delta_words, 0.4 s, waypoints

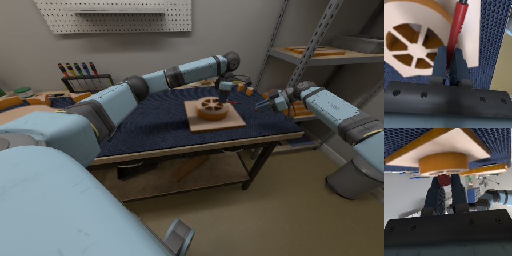R 332 344 535, -72 64 27, -32 3 -95, 14. L 153 321 576, -3 100 -1, -25 -1 -97, 9. Camera 462, 0 66 75, 100 0 0

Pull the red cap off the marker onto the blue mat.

R right 23 down 55 away 17 tipnear 1 cw 15 close 14 L left 38 down 16 away 49 tipaway 1 cw 9 tipright 1 close 9
